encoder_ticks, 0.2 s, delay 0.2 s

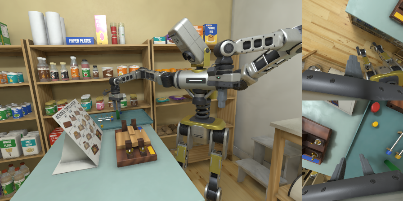R joints 65 112 -74 106 -83 81 -2, 246 -552 149, 0 0 -100, -6 -100 0, 38. L joints 141 45 -125 112 -57 83 26, 380 200 287, 0 0 -100, -48 -88 0, 0. Torso joints 462. Base. Camera 1028 321 439, -80 -57 -20, -57 82 -4
2784,3328,1211,3254,1106,2966,2020,38,3653,2564,625,3328,1399,2992,2340,0,462,0,0,2048

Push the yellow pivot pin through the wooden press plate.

2766,3369,1169,3078,1153,2939,1980,38,3654,2564,626,3328,1399,2993,2340,0,462,0,0,2048
